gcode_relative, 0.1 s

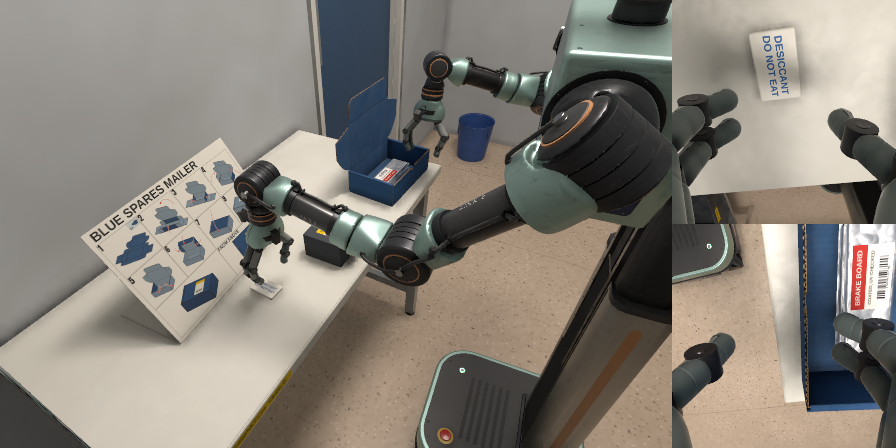R 410 -356 135, 3 17 -98, 99 -17 0, 68, tips 0 -43 145, 12 42 147, -12 42 147. L 605 197 84, 6 2 -100, -30 -95 -4, 62, tips 0 40 145, 12 -39 147, -12 -39 147. Base. Camera 155 699 750, 36 -67 -64, -90 -43 -6

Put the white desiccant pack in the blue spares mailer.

T1 G91 G1 X0.0 Y0.0 Z0.0 A0.0 B0.0 C0.0 S68.4
T2 G91 G1 X5.4 Y-2.0 Z-3.7 A-0.1 B1.0 C2.9 S61.9
